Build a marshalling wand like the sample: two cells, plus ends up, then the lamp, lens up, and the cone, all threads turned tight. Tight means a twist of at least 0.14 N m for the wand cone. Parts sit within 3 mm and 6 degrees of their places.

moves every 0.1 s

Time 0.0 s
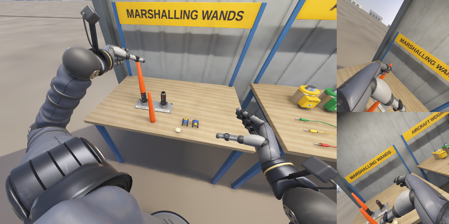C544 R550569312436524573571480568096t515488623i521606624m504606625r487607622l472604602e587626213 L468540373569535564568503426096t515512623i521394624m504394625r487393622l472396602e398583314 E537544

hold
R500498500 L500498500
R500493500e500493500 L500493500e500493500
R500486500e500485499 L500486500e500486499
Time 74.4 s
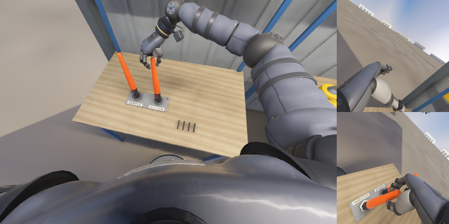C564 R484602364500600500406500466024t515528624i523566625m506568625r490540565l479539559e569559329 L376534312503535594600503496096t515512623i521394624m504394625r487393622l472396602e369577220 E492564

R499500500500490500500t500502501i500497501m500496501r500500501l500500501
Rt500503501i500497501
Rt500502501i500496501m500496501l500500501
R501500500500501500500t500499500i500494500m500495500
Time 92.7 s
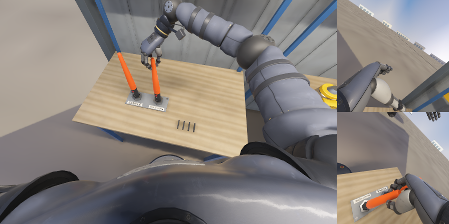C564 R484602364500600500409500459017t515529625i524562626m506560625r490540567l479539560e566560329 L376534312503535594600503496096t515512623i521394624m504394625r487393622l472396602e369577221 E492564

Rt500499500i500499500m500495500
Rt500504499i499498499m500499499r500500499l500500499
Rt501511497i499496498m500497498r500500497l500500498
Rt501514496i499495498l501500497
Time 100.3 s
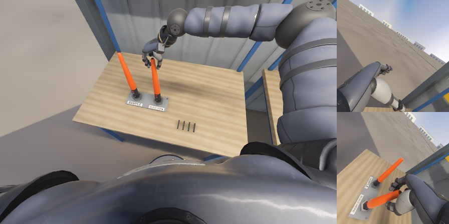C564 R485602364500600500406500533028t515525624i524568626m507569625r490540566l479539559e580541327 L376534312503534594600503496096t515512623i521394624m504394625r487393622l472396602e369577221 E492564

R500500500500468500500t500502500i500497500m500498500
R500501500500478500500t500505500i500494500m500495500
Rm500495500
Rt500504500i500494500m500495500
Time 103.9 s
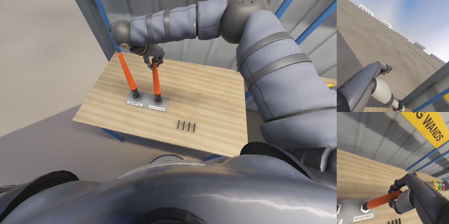C564 R485603364500600500570500572013t510532624i524558625m506562625r490543556l478542551e544538329 L376534312503535594600503496096t515512623i521394624m504394625r487393622l472396602e369577221 E492564

hold
hold
R501499500499508500500t517528489m498483492
R501499500499515500500
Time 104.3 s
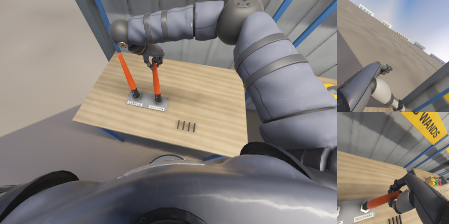C564 R485603364500600500573500568013t510532624i524558625m507563625r490543556l478542551e543539329 L376534312503534594600503496096t515512623i521394624m504394625r487393622l472396602e369577221 E492564

R500500500500512500500
hold
hold
Rt516528488
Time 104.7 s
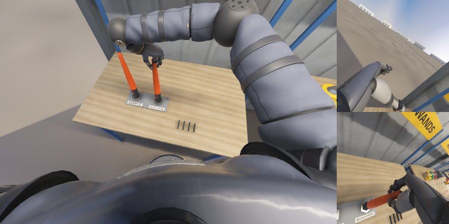C564 R485603364500600500580500560012t512533624i524558625m506563625r490543556l478542551e541540329 L376534312503535594600503496096t515512623i521394624m504394625r487393622l472396602e369577221 E492564

hold
hold
hold
R501500501
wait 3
Rt509514495i498494498m500491496
Rt499500500i500499500m500499500
Rt500499500i500502500m500501500
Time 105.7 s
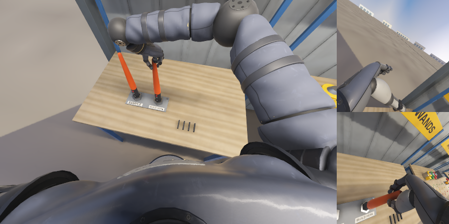C564 R485603364500600500580500560014t513531624i524558625m506563626r490543556l478542551e541540329 L376534312503535594600503496096t515512623i521394624m504394625r487393622l472396602e369577221 E492564

Rt500498500i500503500m500503500
Rt501498500i500505500m500504500
Rt502495500i500507500m500505500r500499502l500499501
Rt502496500i500506500m500502500r500497503l501497503
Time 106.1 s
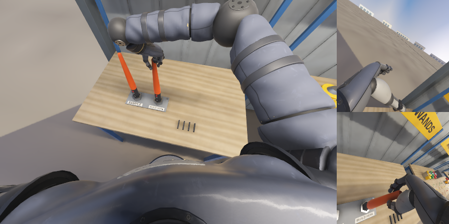C564 R485603364500600500580500560022t513528624i525563625m506567626r490543556l478542551e540540329 L376534312503535594600503496096t515512623i521394624m504394625r487393622l472396602e369577221 E492564

Rt501498500r500499505l500499504
Rt501500500i499502501r500499503l500499503
Rr499501505l500501504
Rr500499505l501499505
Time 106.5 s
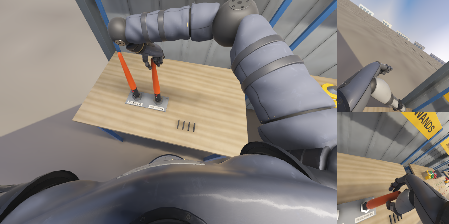C564 R485603364500600500580500560027t515526624i524567626m506568626r490541561l478540555e540540329 L376534312503535594600503496096t515512623i521394624m504394625r487393622l472396602e369577221 E492564

Rr500499505
hold
hold
R500488500t500492500i500508500m500508500e500491499
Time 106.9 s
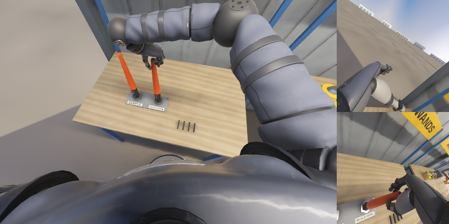C564 R485603364500600500580500560027t515526624i524567626m506568626r490540566l479539559e540540329 L376534312503535594600503496096t515512623i521394624m504394625r487393622l472396602e369577221 E492564

R501474499500500501500t500491500i500510500m500510500e502483499
R504461496501500502500t500492500e510470497
R510457490503500504500e518463496
R517466475506500506500e530462495
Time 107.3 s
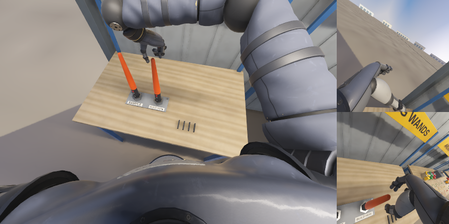C564 R487588362497600502580501560045t515517624i524577626m506577626r490540566l479539559e545528327 L376534312503535594600503496096t515512623i521394624m504394625r487393622l472396602e369577220 E492564

R523479461508501507500e536467494
R526487457508501506500e533476494
R523491461507500503500e524478492
R517494470505500501500e512477490
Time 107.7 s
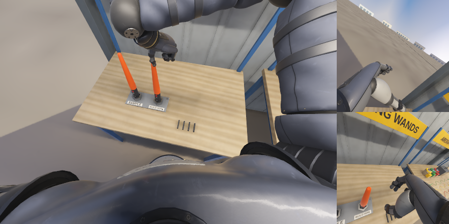C564 R496581346489598515580500560045t515517624i524577626m506578626r490540566l479539559e558516325 L376534312503534594600503496096t515512623i521394624m504394625r487393622l472396602e369577221 E492564

R512497480503500500500e506483492
R506499490501500499500e503493497
hold
R501501500500500500500
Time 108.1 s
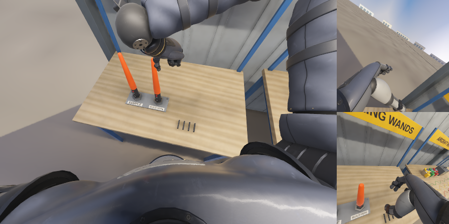C564 R499580341489598518580498560045t515517624i524577626m506578626r490540566l479539559e560512323 L376534312503534594600503496096t515512623i521394624m504394625r487393622l472396602e369577221 E492564

hold
R500500500
hold
hold
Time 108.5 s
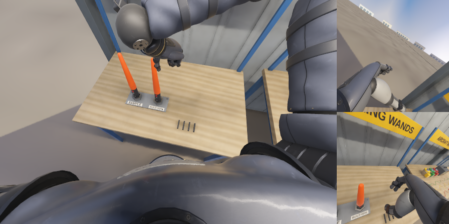C564 R499580341489598518580498560045t515517624i524577626m506578626r490540566l479539559e560512323 L376534312503535594600503496096t515512623i521394624m504394625r487393622l472396602e369577221 E492564

R499500500
R499500500
hold
hold
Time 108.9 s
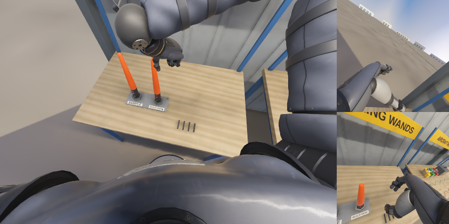C564 R499580341489598518580498560045t515517624i524577626m506578626r490540566l479539559e559512322 L376534312503535594600503496096t515512623i521394624m504394625r487393622l472396602e369577221 E492564

hold
hold
hold
hold
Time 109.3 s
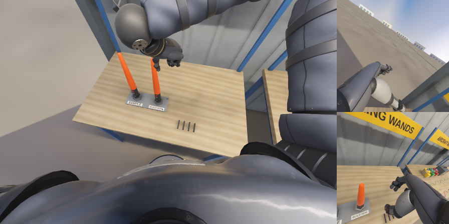C564 R499580341489598518580498560045t515517624i524577626m506578626r490540566l479539559e559512323 L376534312503535594600503496096t515512623i521394624m504394625r487393622l472396602e369577221 E492564

hold
hold
hold
hold
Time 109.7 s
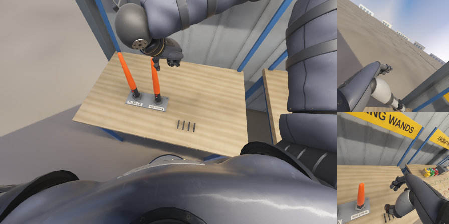C564 R499580341489598518580498560045t515517624i524577626m506578626r490540566l479539559e559512323 L376534312503535594600503496096t515512623i521394624m504394625r487393622l472396602e369577221 E492564

done
